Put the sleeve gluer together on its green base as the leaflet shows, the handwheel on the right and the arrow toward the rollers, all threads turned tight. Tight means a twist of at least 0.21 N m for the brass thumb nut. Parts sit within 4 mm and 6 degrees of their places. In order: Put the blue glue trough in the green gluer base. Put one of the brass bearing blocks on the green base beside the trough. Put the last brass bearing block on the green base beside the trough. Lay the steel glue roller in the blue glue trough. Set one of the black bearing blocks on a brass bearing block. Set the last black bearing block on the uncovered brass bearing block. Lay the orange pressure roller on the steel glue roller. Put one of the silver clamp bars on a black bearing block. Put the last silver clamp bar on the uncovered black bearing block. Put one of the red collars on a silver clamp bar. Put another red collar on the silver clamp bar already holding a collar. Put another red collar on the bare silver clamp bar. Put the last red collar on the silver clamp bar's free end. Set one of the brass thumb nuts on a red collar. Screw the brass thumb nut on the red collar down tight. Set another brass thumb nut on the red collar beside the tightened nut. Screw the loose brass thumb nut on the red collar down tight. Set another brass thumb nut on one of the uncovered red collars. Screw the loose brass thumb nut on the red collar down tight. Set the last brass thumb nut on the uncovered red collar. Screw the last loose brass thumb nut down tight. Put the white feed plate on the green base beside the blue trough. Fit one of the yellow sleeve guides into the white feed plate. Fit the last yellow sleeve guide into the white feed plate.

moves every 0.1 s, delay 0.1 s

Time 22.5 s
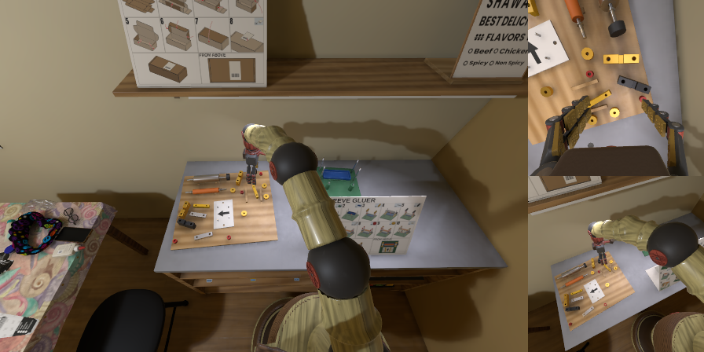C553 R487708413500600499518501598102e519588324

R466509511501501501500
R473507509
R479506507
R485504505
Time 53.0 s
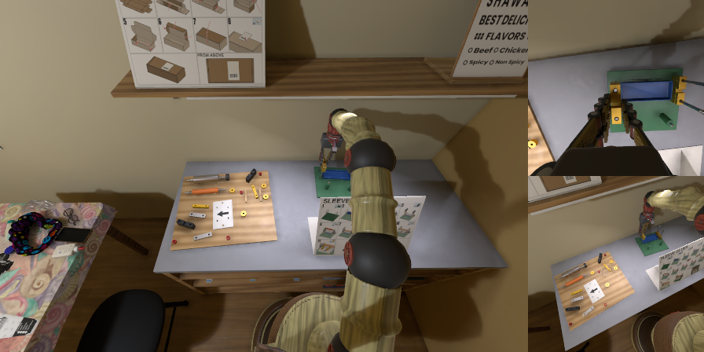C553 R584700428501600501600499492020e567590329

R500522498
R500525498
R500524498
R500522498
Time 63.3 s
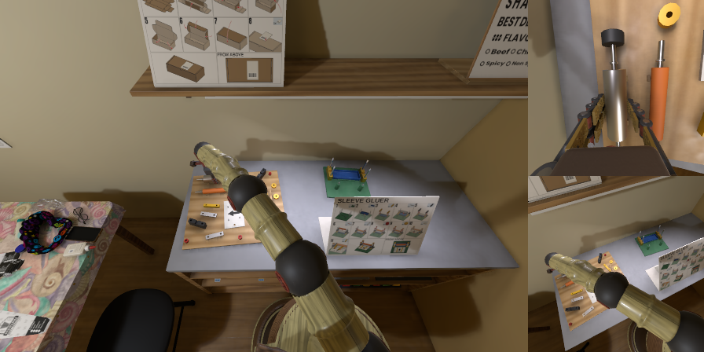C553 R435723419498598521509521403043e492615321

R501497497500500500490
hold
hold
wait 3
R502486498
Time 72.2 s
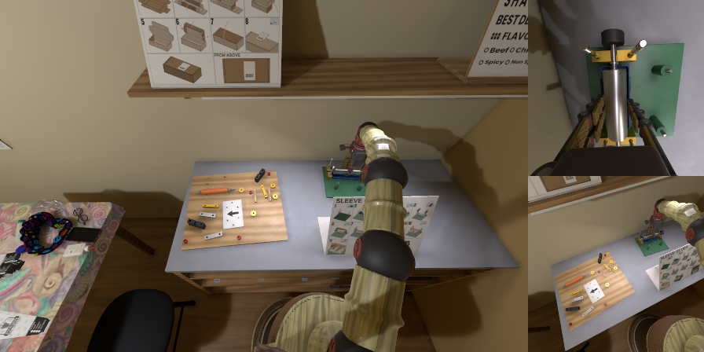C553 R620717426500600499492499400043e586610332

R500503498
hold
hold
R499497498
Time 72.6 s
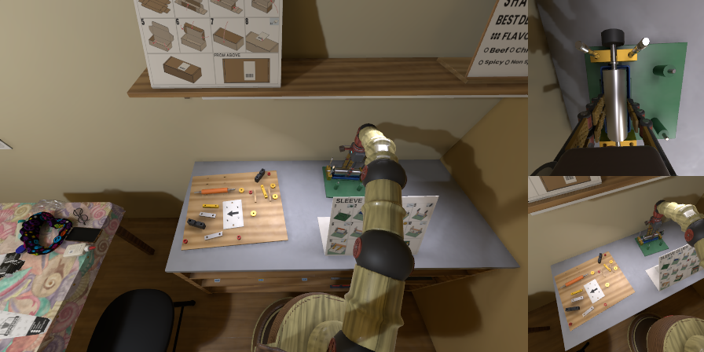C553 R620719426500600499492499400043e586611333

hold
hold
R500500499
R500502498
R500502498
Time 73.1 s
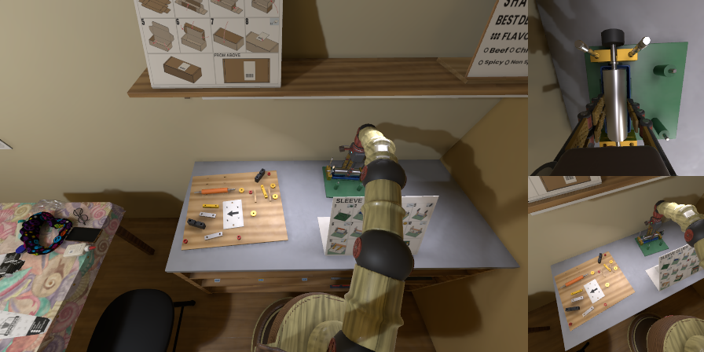C553 R621719426500600499492499400043e586611333

hold
hold
R499500498500500500510
hold
hold
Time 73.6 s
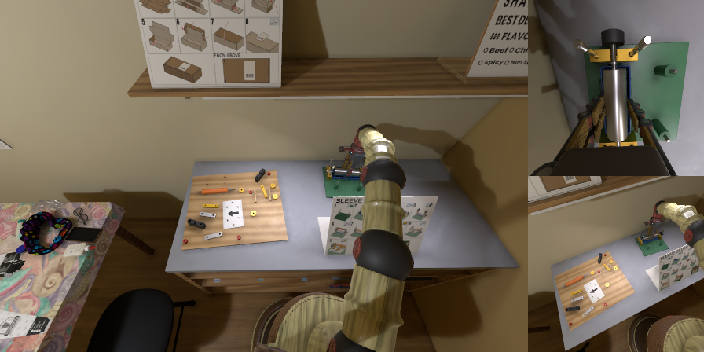C553 R621720427500600499492499400043e587612333

hold
hold
hold
hold
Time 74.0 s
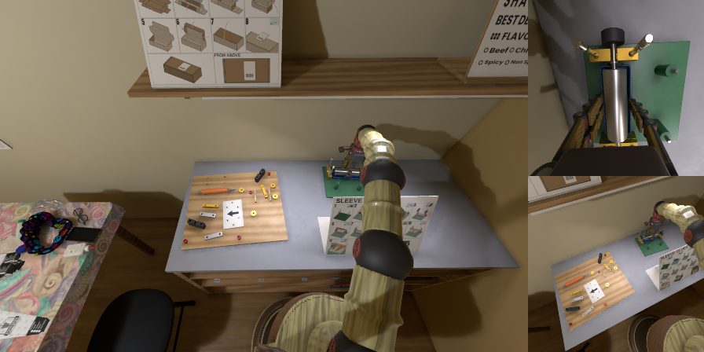C553 R620720426500600499492499400053e587612333

hold
R500486498
R500473498
R500460498
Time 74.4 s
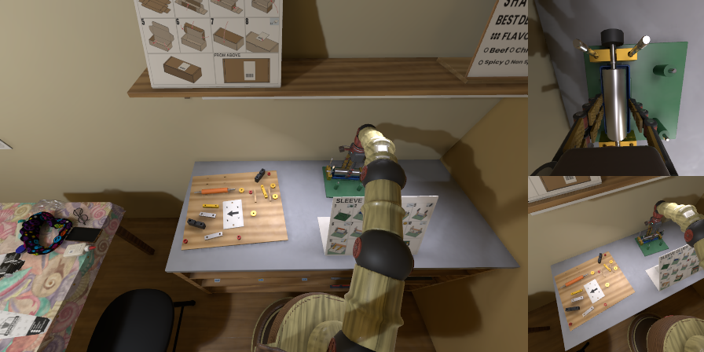C553 R620718426500600499492499400053e586612333

R499457497
R499455498
R499456498
R497461497
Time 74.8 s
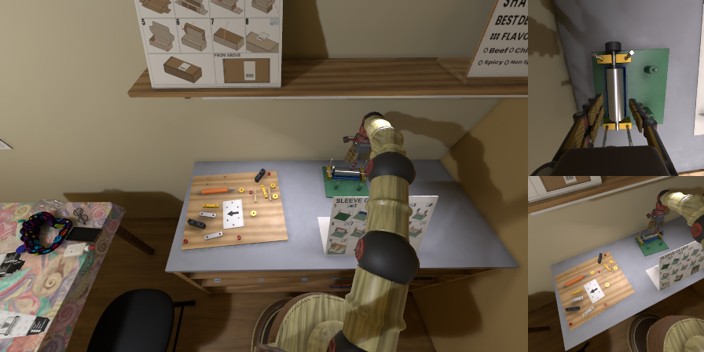C553 R620701426500600500492500400053e586602331

R493469494500499500540
R484480489500497500540
R475489483499495500540
R464495476499492500540
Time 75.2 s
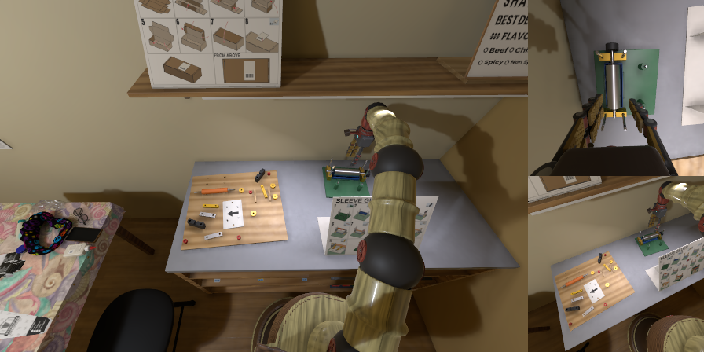C553 R616690424500600500495500400053e583593327

R456497472500491500540
R451497469500490500540
R449498468500490501539
R450499468500490501500
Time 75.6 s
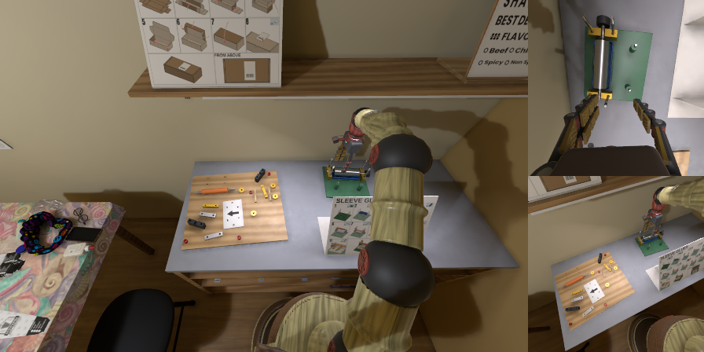C553 R599689413500600500508500400076e575577320

R450499468499490501500
R450498469499490500500
R450499469499490500500
R450500470500490501500
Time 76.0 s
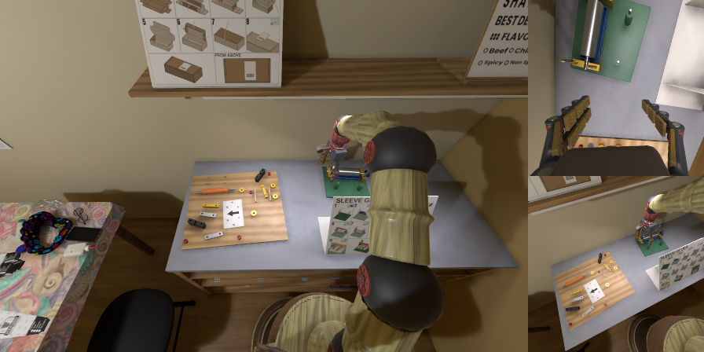C553 R578690401500600500522500402102e564566312

R449501471500490501500
R448502474499490501500
R447503475499490501500
R447504478499490501500
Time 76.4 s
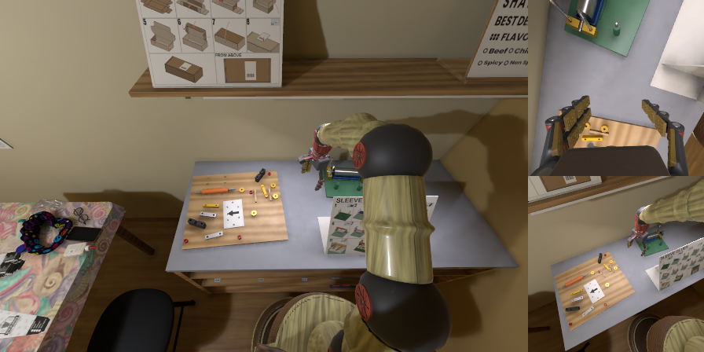C553 R557691391500600500536500407102e555559305

R446505479500490501500
R445507481500490501500
R445507482500490501500
R445508483500490501500
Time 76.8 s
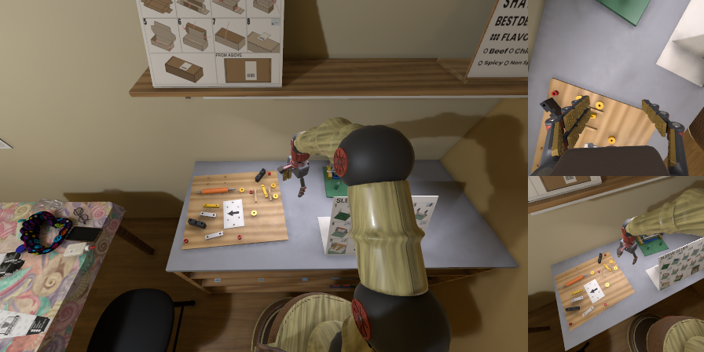C553 R535694383500600500549500413102e545557301

R445508484500490501500
R445508485500490501500
R445507484500490501500
R444507484500490501500
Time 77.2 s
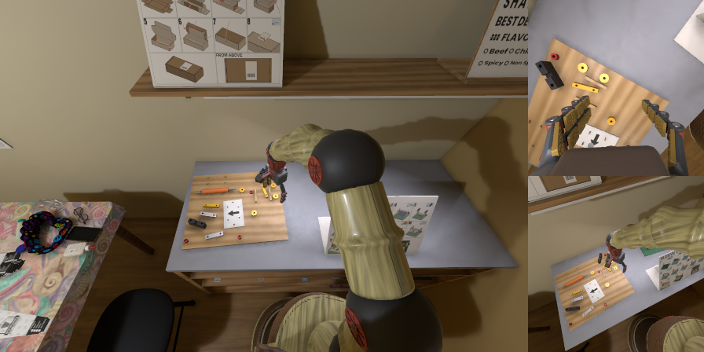C553 R512698377500600500561500421102e534558300

R444508484500490501500
R445508484500490501500
R445508484500490501500
R445507484500490501500
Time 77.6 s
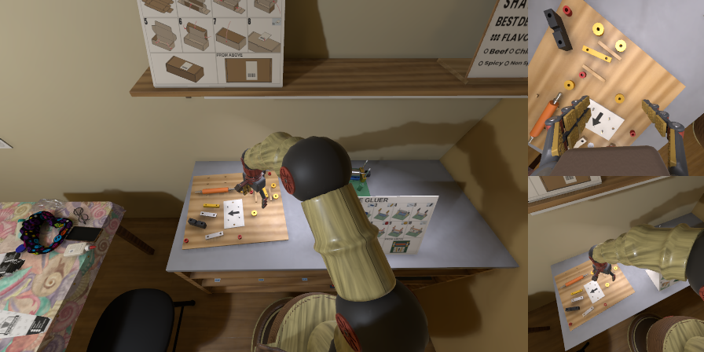C553 R490701371501600500572500430102e523560299

R445508484500490501500
R445508484500490501500
R444508484500490501500
R444507484500490501500
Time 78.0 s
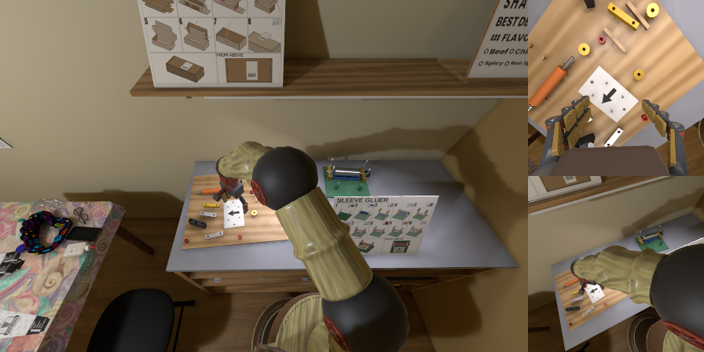C553 R467705365501600500581499441102e511565298

R445507484500490501500
R445508484500490501500
R445508484501490501500
R447507485501490501500
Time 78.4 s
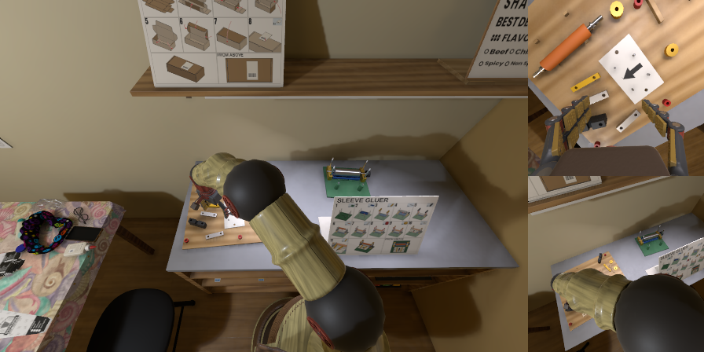C553 R444709359501600500588499453102e499571297

R450506485500490501500
R456505487500492501500
R462504489500493501500
R470504490500494501500
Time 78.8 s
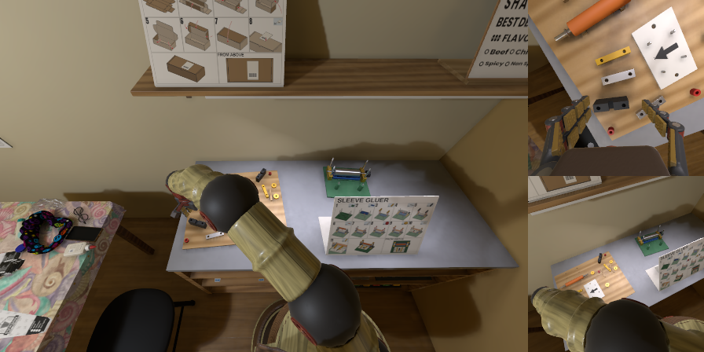C553 R425713354501600500594499465102e488579295

R476503492500495501500
R482501494
R488499496501498501500
R495499497
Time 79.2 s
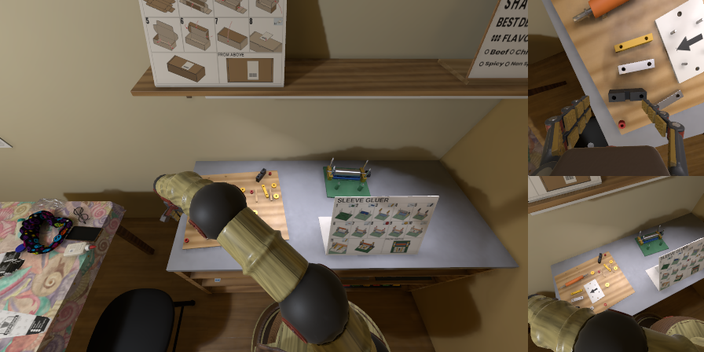C553 R415715351501600500596499470102e482584294

R499498498
hold
hold
hold
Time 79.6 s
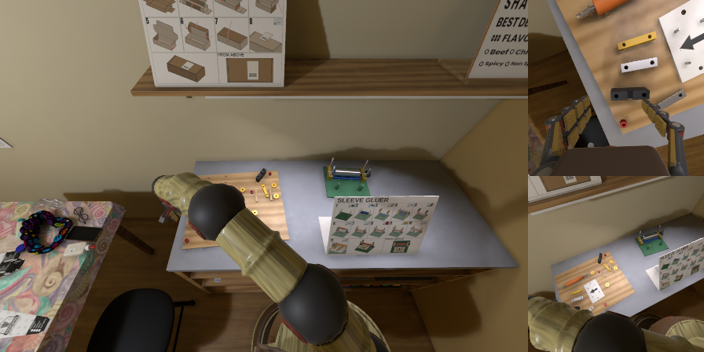C553 R414715351500600501596500471102e481585293

hold
R501498499
R502498499
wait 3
B501496500
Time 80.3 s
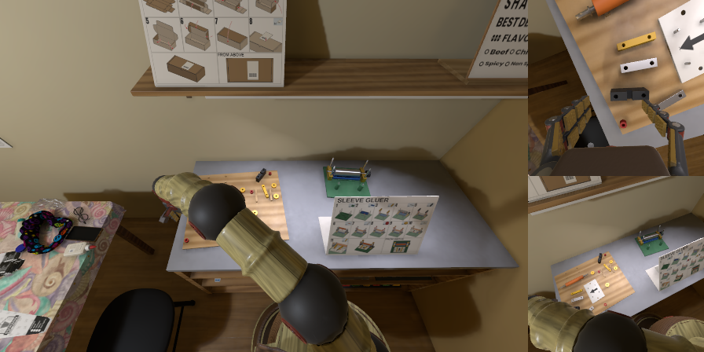C553 R414715351500600501596500471102e481584293

B503487500
R502497499 B505477500
B505476500
B503486500
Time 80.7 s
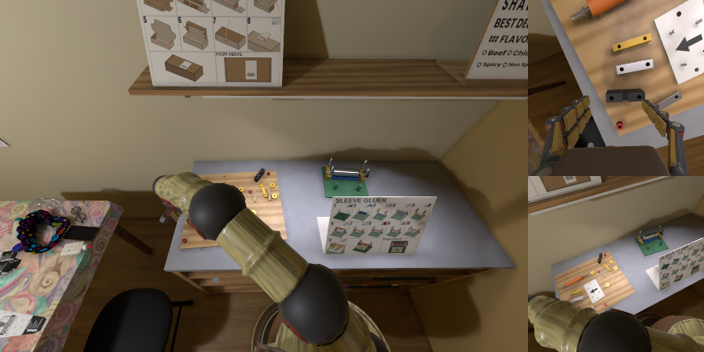C553 R416715351501600501596500471102e484584293

hold
hold
hold
hold
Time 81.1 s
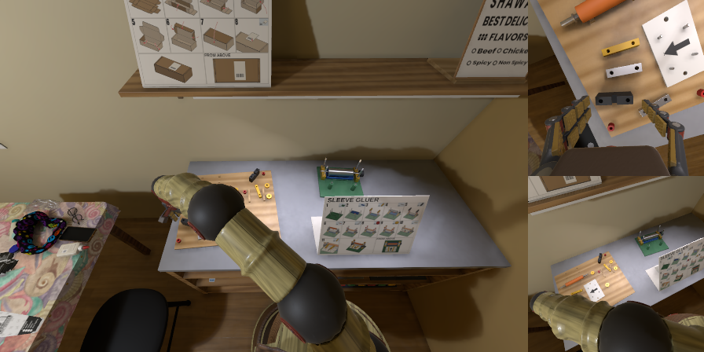C553 R413715351500600500596500471102e480585294

R506494499500500501500
hold
R501498499
hold
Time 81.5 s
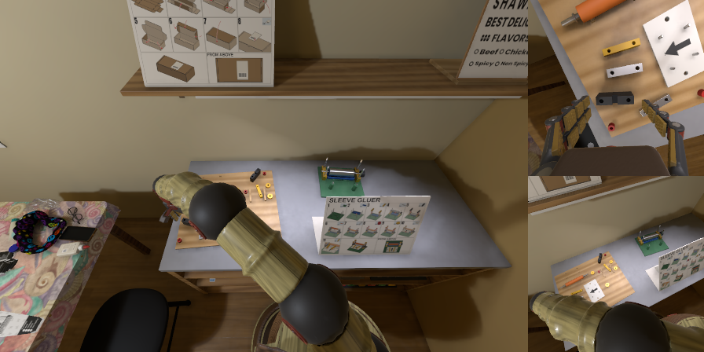C553 R414714351500600500596500471102e481584293

hold
hold
hold
hold
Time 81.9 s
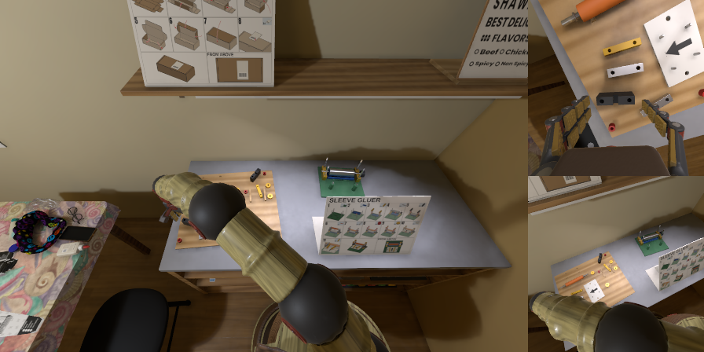C553 R414715351500600500596500471102e482584293

hold
hold
R501505500
R501511500
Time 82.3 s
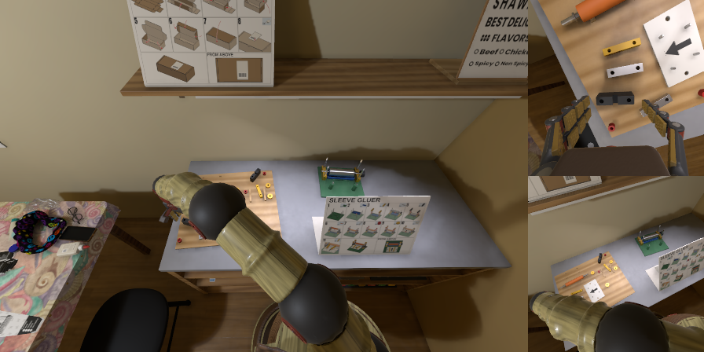C553 R414715351500600500596500471102e481584293

R502512500
R501509500
R501506500
R502505499
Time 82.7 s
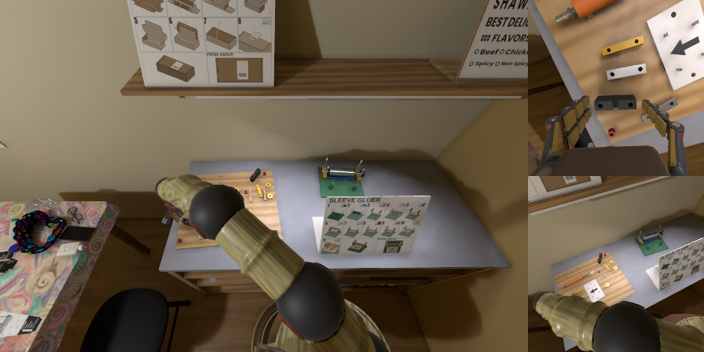C553 R415720352500600500596500471102e480587295

R501502499
hold
hold
R501498498500500500460
R501498498500500500460
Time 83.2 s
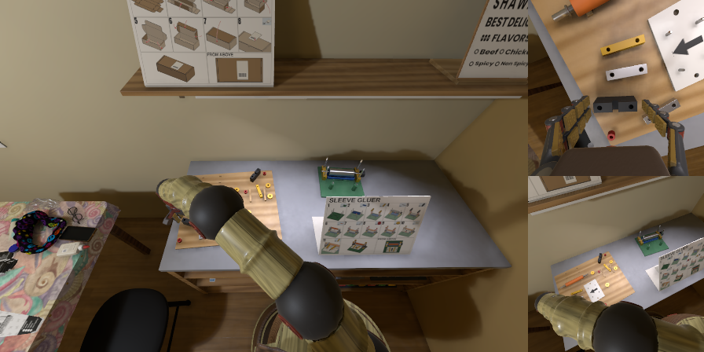C553 R415721352500600500596500471102e480589295

R501498499500500500460
R501498499
R501498499500500500460
R501498498500500500460
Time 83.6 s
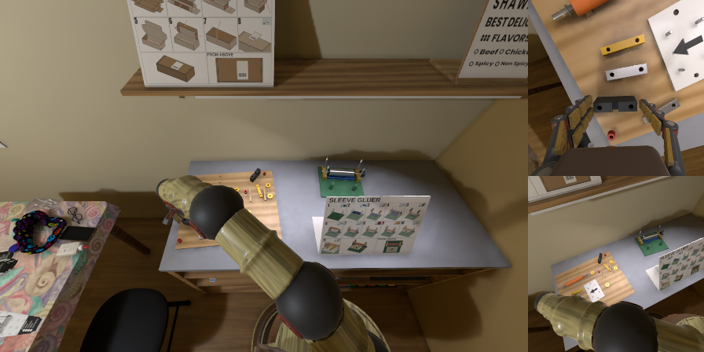C553 R415721352500600500596500471089e480589295

R501498499500500500490
R501498499500500500490
R501498499500500500490
hold
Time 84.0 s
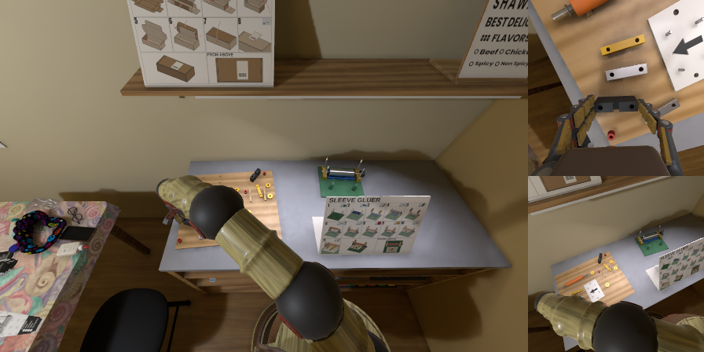C553 R415721352500600500596500471084e480589295

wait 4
R501486498
R501474498
R501462499
R504460499
R510463502500501500500
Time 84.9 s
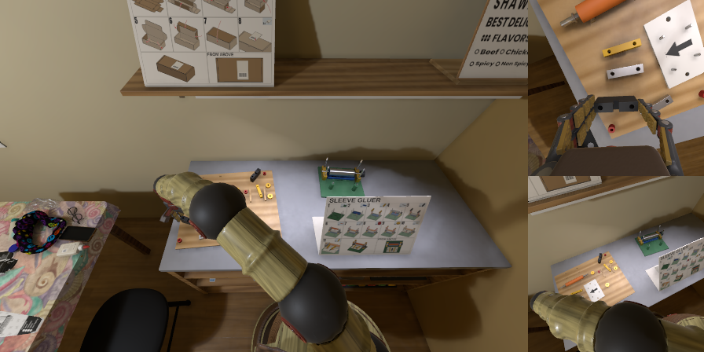C553 R415714351500600500596500471084e482584293

R518471505500503500500
R529482509500505500500
R538488512500507500500
R547492514500508500500
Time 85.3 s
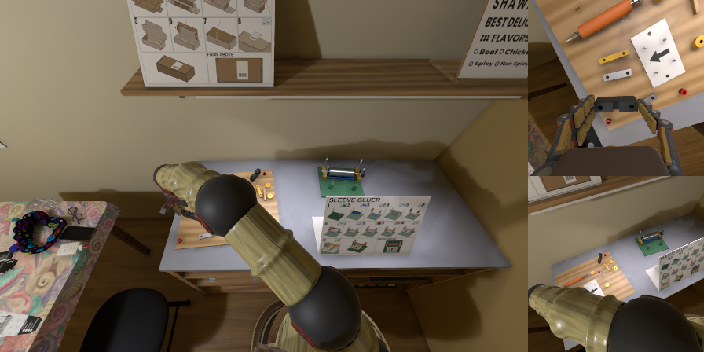C553 R421702354500600500595501468084e488575292

R552491516500509500500
R555491517500509500500
R556491517500509499500
R556492517500510499500
